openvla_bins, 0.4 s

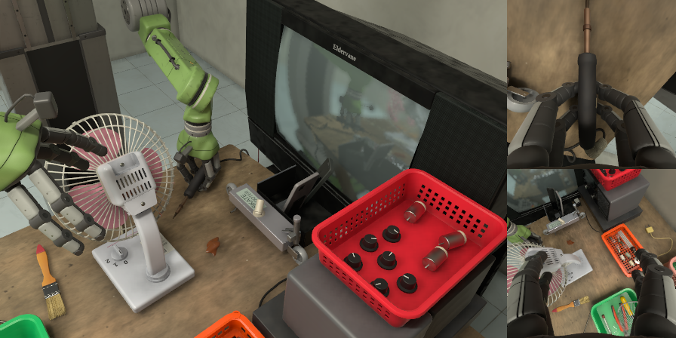R -218 32 578, 56 50 66, 22 69 -70, 126, tips 18 -74 147, 18 74 147, -18 74 147, -18 -74 147. L -133 27 1072, -7 77 64, -90 -33 29, 3, tips 18 5 147, 18 -14 147, -18 -8 147, -18 6 147. Camera 1477, 2 -77 -64

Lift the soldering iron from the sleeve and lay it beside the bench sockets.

128 128 128 128 128 128 255 128 128 128 128 128 128 128 128 128 128 128 128 128 128 128 128 128 128 0 128 119 123 128 142 121 128 143 120 128 113 120
